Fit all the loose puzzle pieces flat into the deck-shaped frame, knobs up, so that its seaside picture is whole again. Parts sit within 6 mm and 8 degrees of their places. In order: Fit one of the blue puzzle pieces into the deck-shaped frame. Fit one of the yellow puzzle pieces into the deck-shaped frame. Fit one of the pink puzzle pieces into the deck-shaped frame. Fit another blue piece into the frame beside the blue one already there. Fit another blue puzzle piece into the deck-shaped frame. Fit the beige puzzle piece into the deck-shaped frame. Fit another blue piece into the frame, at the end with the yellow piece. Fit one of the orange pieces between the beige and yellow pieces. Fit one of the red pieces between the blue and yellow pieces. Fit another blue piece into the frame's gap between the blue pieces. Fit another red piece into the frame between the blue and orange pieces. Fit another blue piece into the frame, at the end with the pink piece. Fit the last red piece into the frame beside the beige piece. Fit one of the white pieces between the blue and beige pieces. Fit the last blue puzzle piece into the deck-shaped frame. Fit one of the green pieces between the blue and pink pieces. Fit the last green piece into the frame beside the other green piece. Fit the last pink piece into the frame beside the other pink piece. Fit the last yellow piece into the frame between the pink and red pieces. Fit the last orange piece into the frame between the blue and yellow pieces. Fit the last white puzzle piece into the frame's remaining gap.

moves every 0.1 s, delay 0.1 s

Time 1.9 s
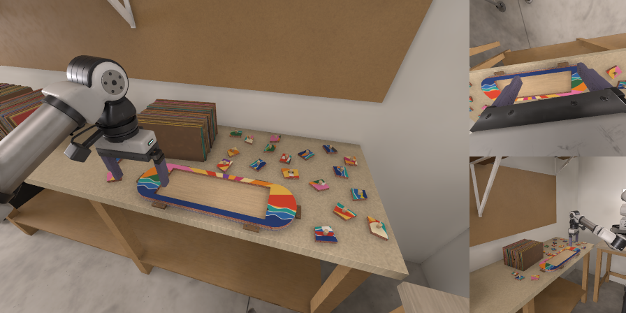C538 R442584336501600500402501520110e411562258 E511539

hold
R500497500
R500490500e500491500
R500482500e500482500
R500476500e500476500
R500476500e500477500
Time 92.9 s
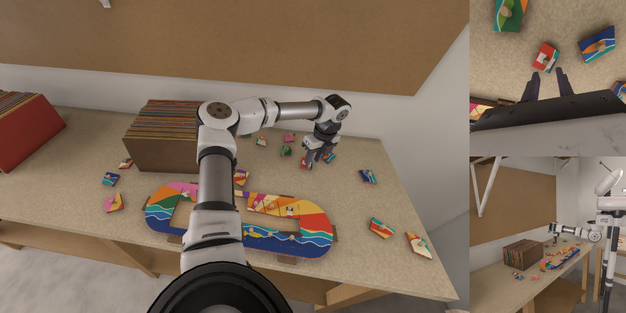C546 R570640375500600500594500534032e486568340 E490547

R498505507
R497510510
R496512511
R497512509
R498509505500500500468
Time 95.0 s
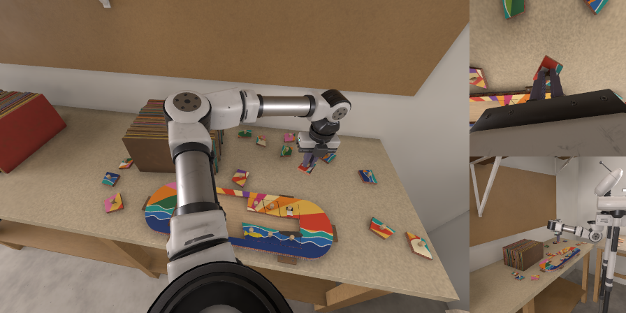C546 R557629356500600501599500484010e468560335 E490547

R471501436499538500500
R471501437499538500500
R472503440499536501500e471504488
R474507445499533501500
R480514457499526501500
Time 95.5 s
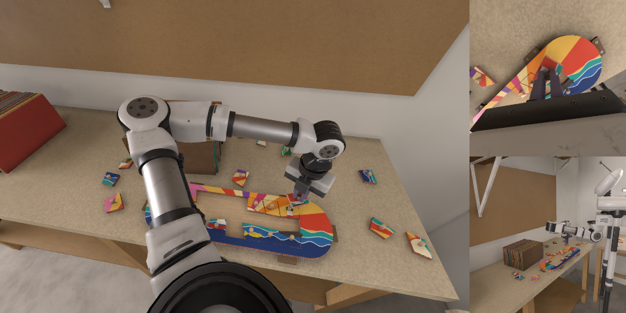C546 R542630325500600501570500428010e452560329 E490547

R487520470499518500500
R493520484499510500500
R497517493
R500510499
hold
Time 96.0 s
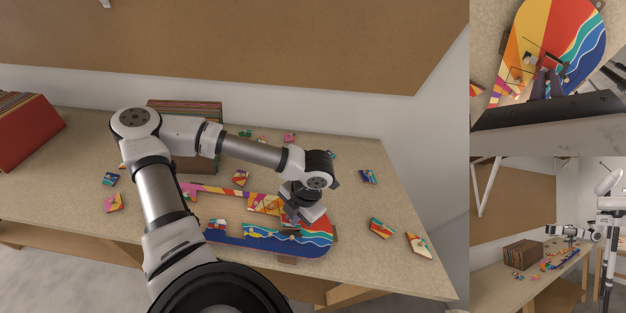C546 R539638317500600500556500417010e450564328 E490547

R500500500
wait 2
R501501500
R502502500
R502503500501500499500
R501503500
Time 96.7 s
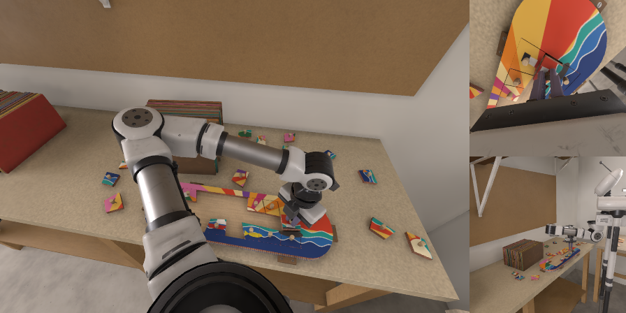C546 R539639316500600500556500417010e450564328 E490547

R500504500
R500505500
R500505500
R500505500
R500505500
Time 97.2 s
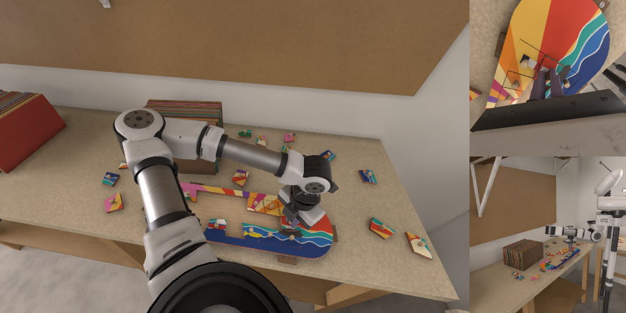C546 R539641316501600501556500417010e450565329 E490547

R501504500
R500504500
R500503500
R500500500
hold
hold
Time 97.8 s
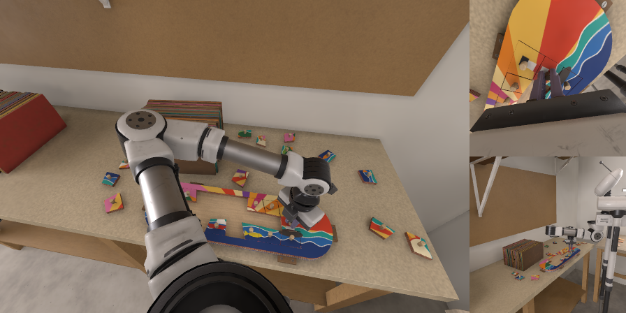C546 R539642317501600501556500417010e450566329 E490547

hold
hold
hold
R500500500500500500514
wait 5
R500500500500500500508
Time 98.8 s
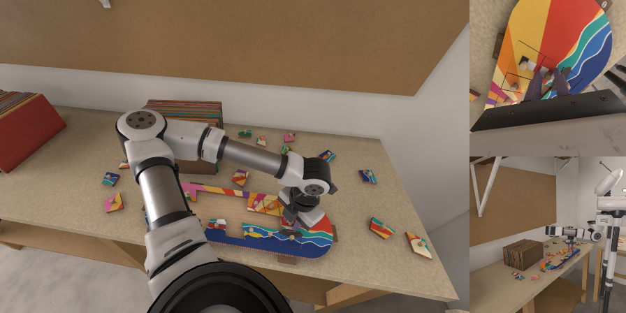C546 R539642317501600501556500417024e450566329 E490547

R499496500
R497490500500499501500
R488484501500493501500
R477480503499485500500
R461481506499474500500
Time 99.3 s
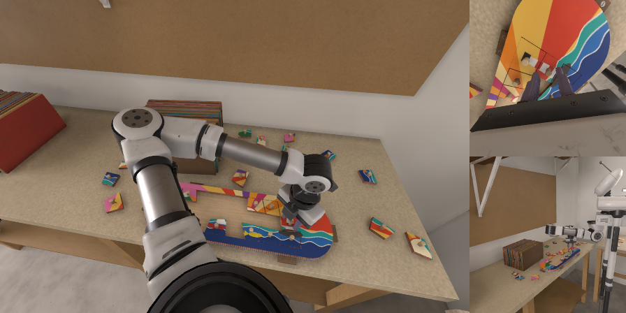C546 R537639317500600501559501420032e448564328 E490547

R447484508499465501500
R437488509498458502500
R433491511498455501500
R431492512498454501500
R431492512498454500500
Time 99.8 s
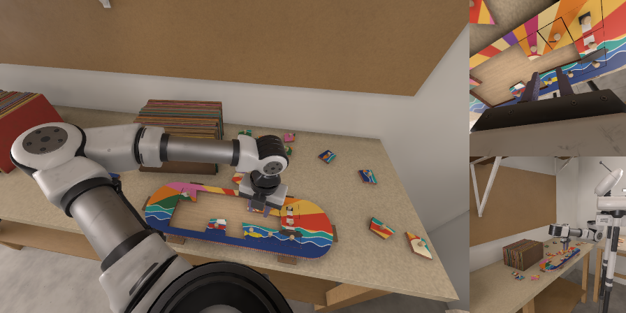C546 R507631322500600498597500477032e418557296 E490547

R432492514498454500500e469497433
R432492515498454500500e478498439
R432492516498454500500e485497446
R432492518498454500500
R433492520498454499500
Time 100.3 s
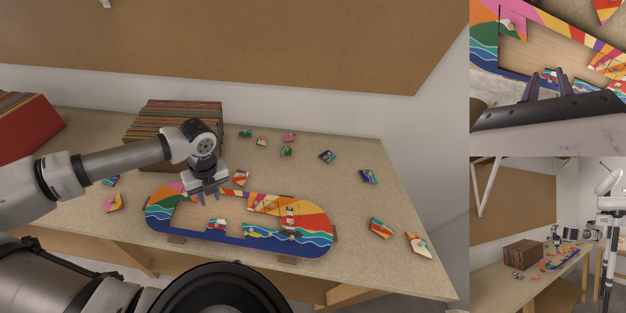C546 R472626330504600495582500557032e407556266 E490547

R434492521499454499500
R435492523500454499500
R435492524500454499500
R436493526500454498500
R436494528500454498500
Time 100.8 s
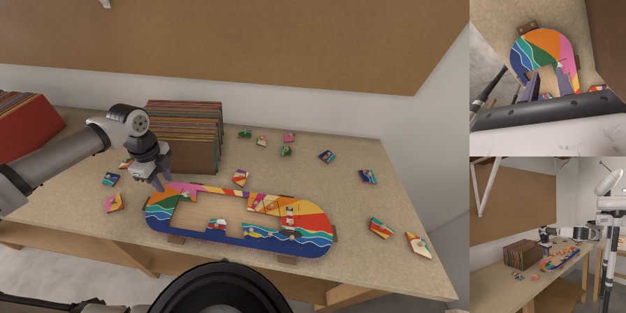C546 R438622341510599498514500599032e406553255 E490547

R436495529501454499500e500502507
R436497530501454499500
R438501531501455499500
R439504532502455499500
R444512530502458499500
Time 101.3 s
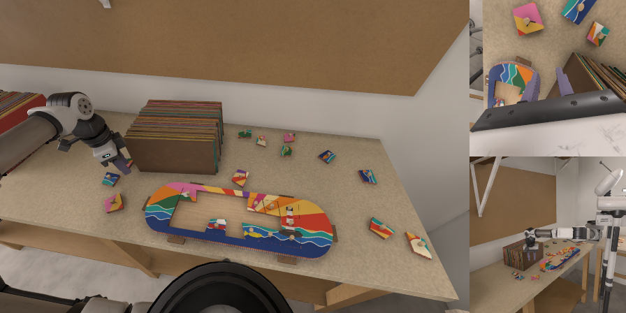C546 R408621355512599507443501582032e406554260 E490547

R451521526502464500500
R464531520501473500500
R476536514501482501500
R487533509501490501500
R495525505501496501500
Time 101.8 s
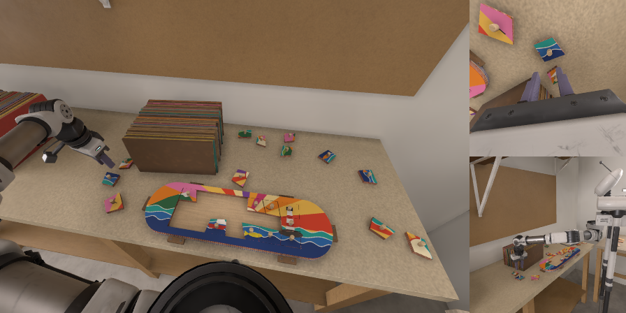C546 R385634367506599514407500536032e407563272 E490547

R499514502
R501506501500500500500
hold
hold
R499502497
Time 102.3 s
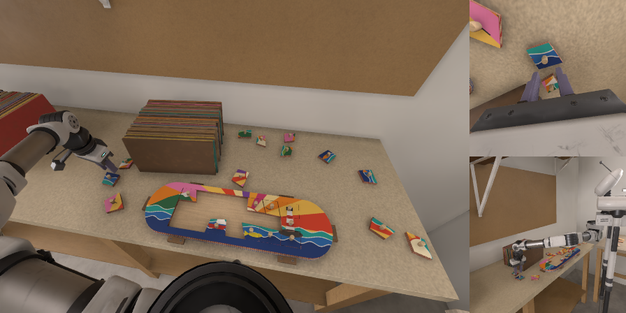C546 R385640367506599515406500534032e406565272 E490547

R498504494
R497509490
R496512489
R496512491
R498509495500500500468
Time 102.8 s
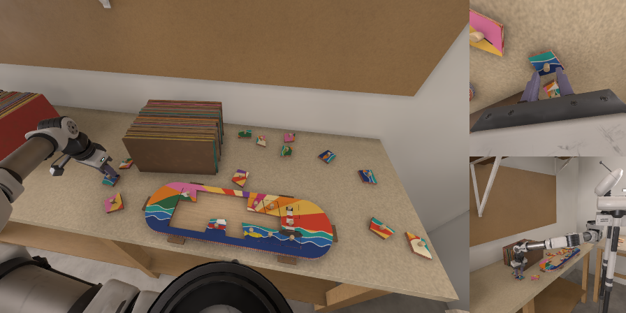C546 R383643364506599515406500534032e405567269 E490547

R500505498
hold
hold
hold
hold
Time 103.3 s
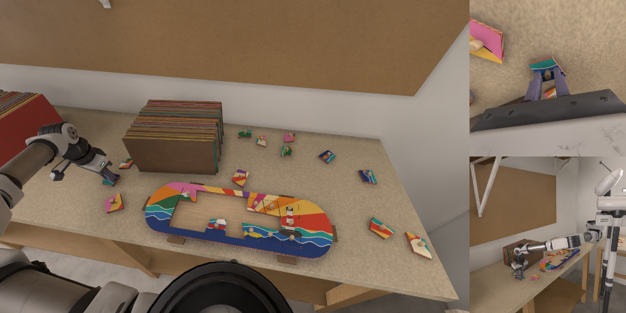C546 R383645363506599515406500534011e405568268 E490547

hold
hold
R500499500
R500493500
R500485500
R503473499500502500500
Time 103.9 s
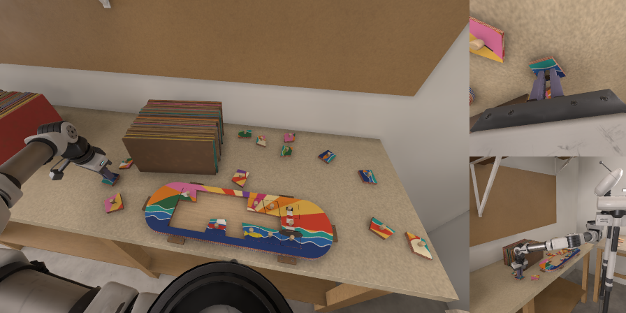C546 R383644363506599515406500534010e405567268 E490547

R508464496500506500500
R519460491500515500500
R532461486500524500500
R545468481500535500500e500486478
R555475477499542500500
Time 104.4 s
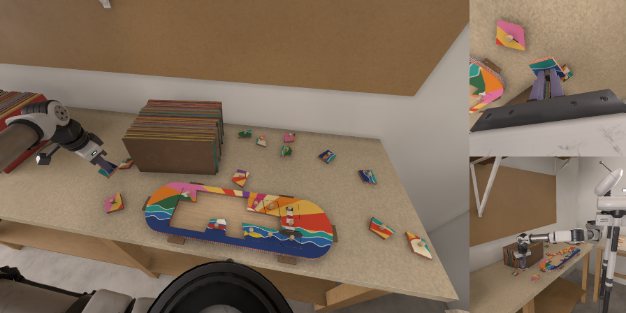C546 R395624358509599513422499563010e406556261 E490547

R561485474499546499500
R563492473499548499500
R563499473499548499500
R562504474499548500500
R562507473499548500500
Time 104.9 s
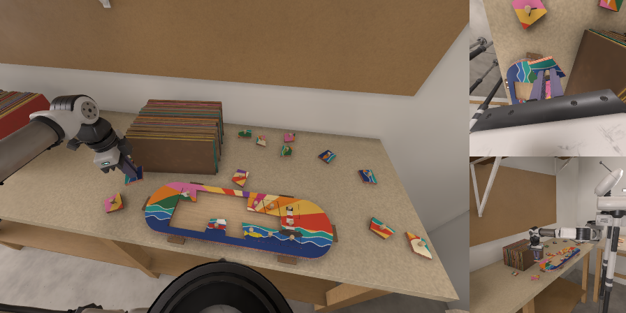C546 R426620344515599501493500600010e406554253 E490547

R563508473499549499500e498508504
R563508473499549499500e498510510
R563509474500548499500e499509515
R562508474500548499500e500507520
R562508474499548499500e502507530
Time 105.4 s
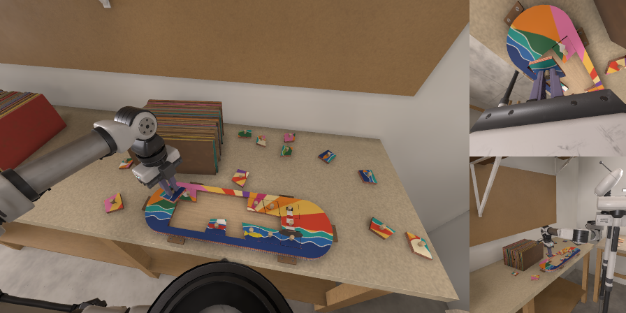C546 R458624330511599489571500570010e405557258 E490547

R562508474499548500500e504506538
R562509474499547500500e507505545
R559510475500545499500e512506549
R554512477500542499500e515508552
R543518482500533499500
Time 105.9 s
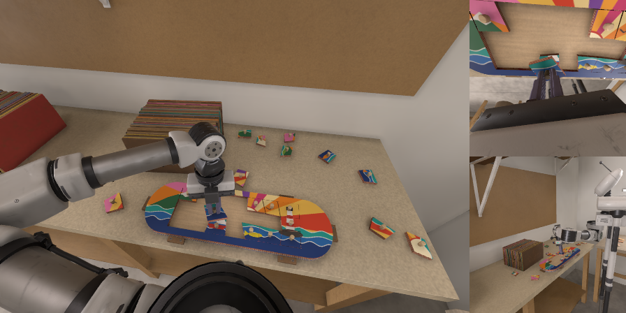C546 R488628317499599484600500496010e410560281 E490547

R531522487500523500500
R516521493499512500500
R506516497500505500500
R501510499500501499500
hold
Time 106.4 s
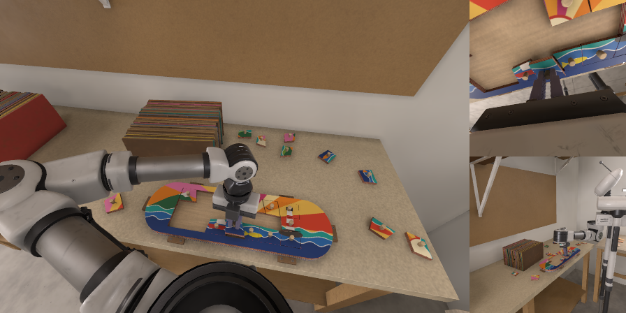C546 R497638313496599484596500473010e414565293 E490547

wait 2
R500500501
R500501500500499500500
R500503500
R500504500
R500504500
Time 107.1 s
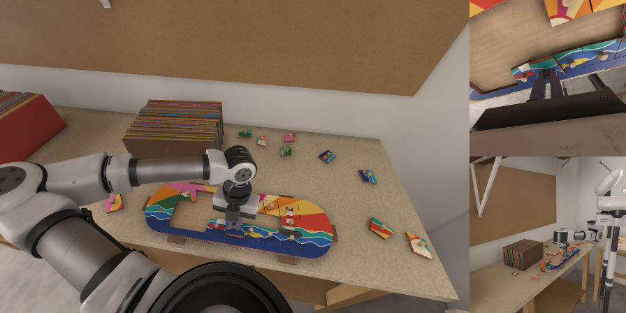C546 R497639313496599484597500474010e414566293 E490547

R500505500
R500505499
R500505499
R500504499
R500504499
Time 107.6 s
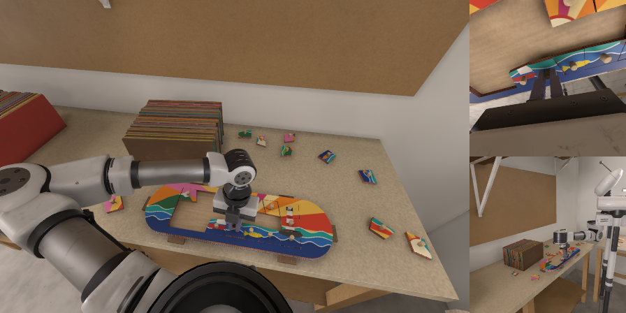C546 R497641313496599484597500474010e414567293 E490547

R500504500
R500504500
R500500500
hold
hold
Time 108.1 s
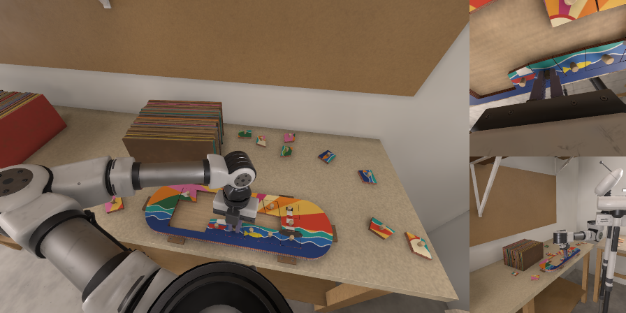C546 R497642313496599484597500474010e414567293 E490547

hold
hold
hold
R500500500500500500514
hold
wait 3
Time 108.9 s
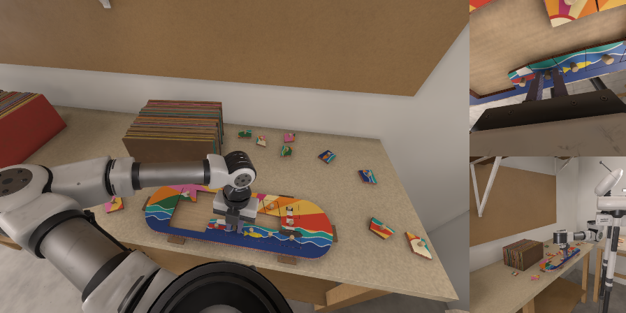C546 R497642313496599484597500474024e414567293 E490547

hold
R500500500500500500508
R500495500
R501489500
R508483500501500500500
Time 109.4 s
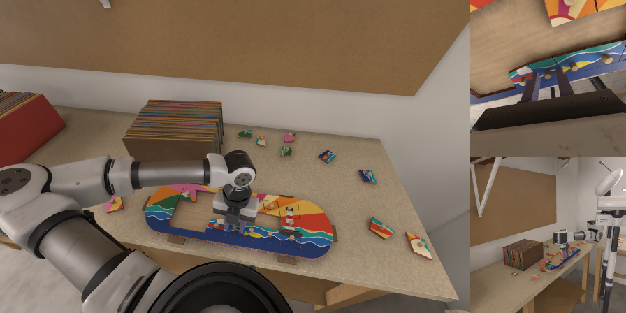C546 R497640313496599484597500474032e414566293 E490547

R518479500
R534481499501499500500
R549487499502498500500
R561494499503498499500
R567498499503499499500
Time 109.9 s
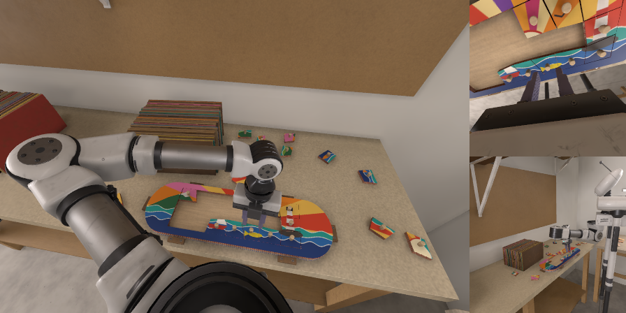C546 R513632312496599487597500476032e423562305 E490547

R569499499503499499500e565499555
R570500498503498499500e570501548
R570500498503498498500e572502539
R570500498503498498500
R570500499
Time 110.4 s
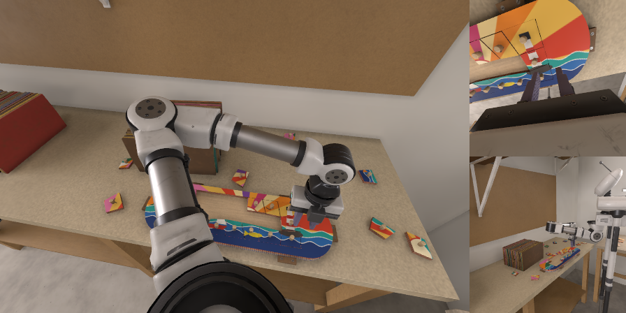C546 R552632311498600492598500479032e465560334 E490547

R570500499503499499500
R570500499503498499500
R570500499503498499500
R568501500503498499500
R566503500503499498500e562509495
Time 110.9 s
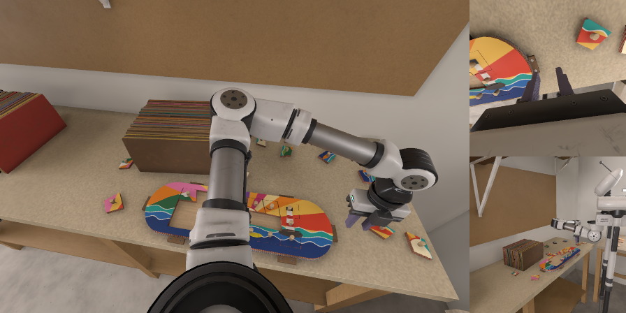C546 R587632309499600497598501482032e502560339 E490547

R556508500503499498500
R543514500502499499500
R527516501502499499500
R513516501
R504510501
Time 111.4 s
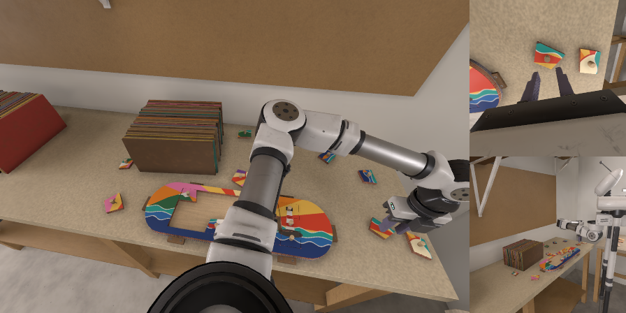C546 R607639309500600500599500483032e521566336 E490547

R500505501
hold
hold
R500502504
R500504507
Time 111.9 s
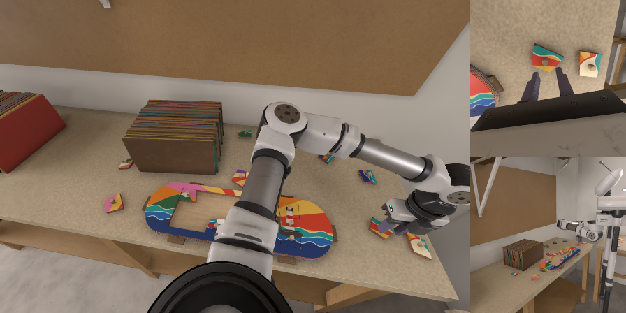C546 R607640309500600500599500483032e521566336 E490547

R501509510
R502512511
R502512509
R501509506500500500468
R500505503
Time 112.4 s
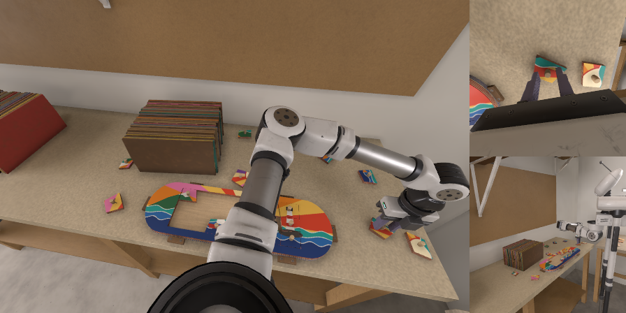C546 R608645314500600500599500483032e521569336 E490547

hold
hold
hold
hold
R500499500
R500493500
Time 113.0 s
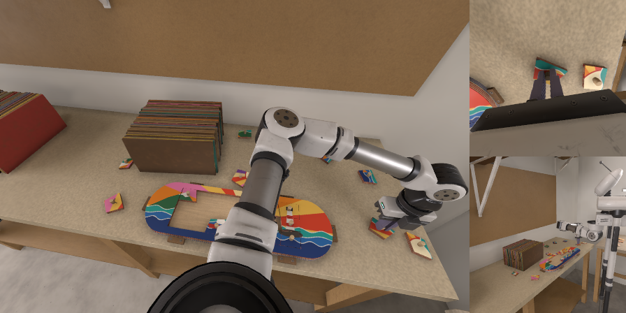C546 R608646314500600500599500483010e520569336 E490547

R500485500
R498475500500502500500
R494468500500505500500
R485468500500513500500
R475474501500522501500
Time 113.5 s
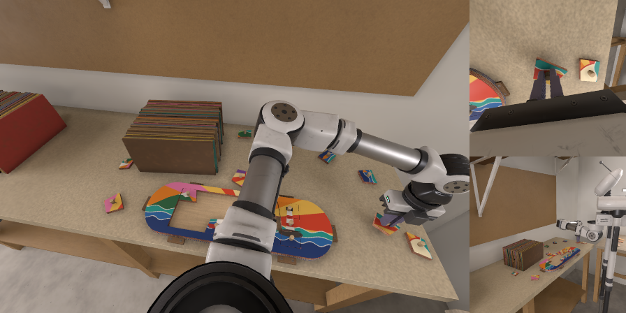C546 R606635314501600500598500478010e517563336 E490547

R463485502500533501500
R455493502500541501500
R450499502500545501500
R450500502499546501500
R449501502499546501500
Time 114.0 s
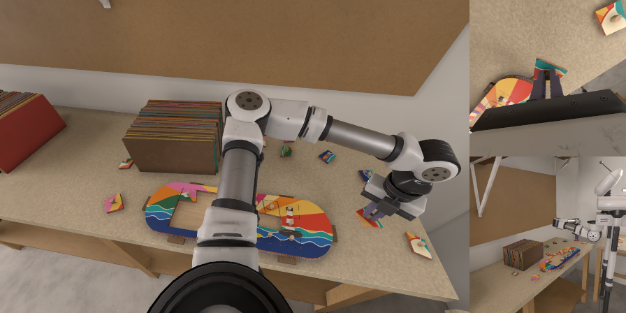C546 R585629315500600501564500423010e495561339 E490547

R449500502500546501500
R449500503500546501500
R449500503500546501500
R449500502499547501500e447509488
R450500502499547501500e446511485
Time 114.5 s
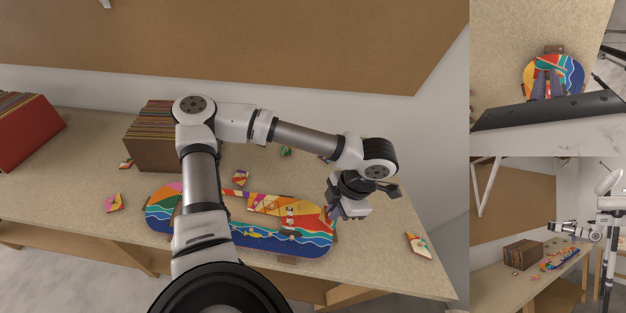C546 R559629317500600500488500401010e467564336 E490547

R450500502500546501500
R450500503500546501500
R452503502500544501500
R456507502499540501500
R465514501499532501500
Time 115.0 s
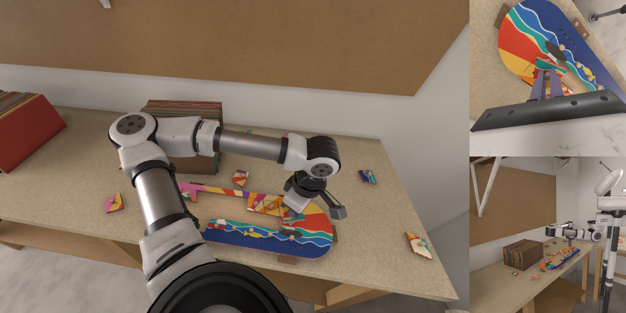C546 R534629318500600500421500439010e441569323 E490547

R476519501500523500500
R488520501500512500500
R496516501
R499509500500501501500
R500503500
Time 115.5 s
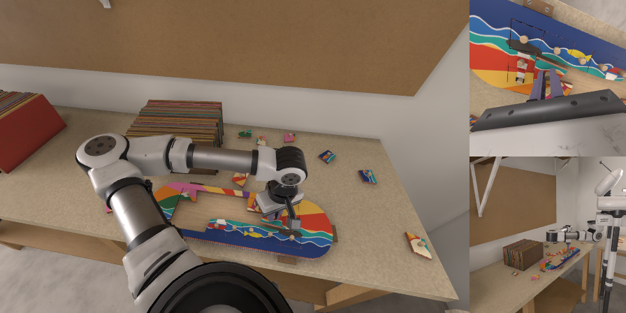C546 R525638318500600499407500463010e434573319 E490547

hold
hold
R501501500
R502502499499499499500
R502503498
R501504499
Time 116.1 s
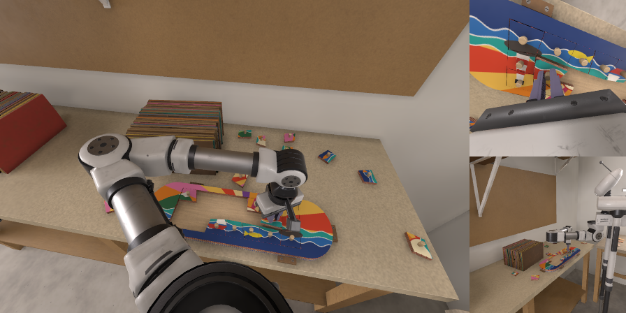C546 R526638318500600499407500464010e435574319 E490547

R501505500
R500506500
R500506500
R500499500
hold
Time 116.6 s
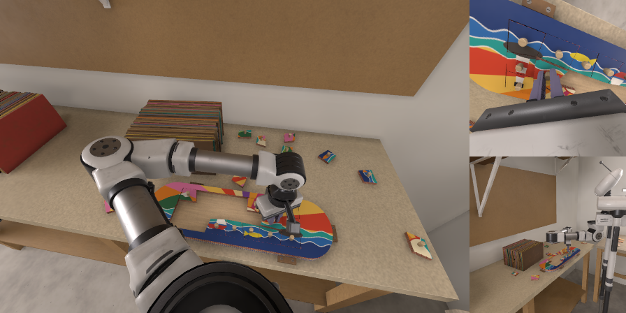C546 R526641318500600499407500463010e435575319 E490547

hold
hold
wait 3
R500501500
hold
R500501500
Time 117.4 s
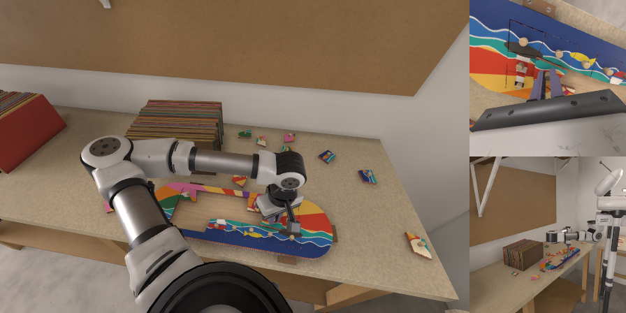C546 R526640318500600499407500463010e435575319 E490547

R500501500
R500502500
hold
R500501500
hold
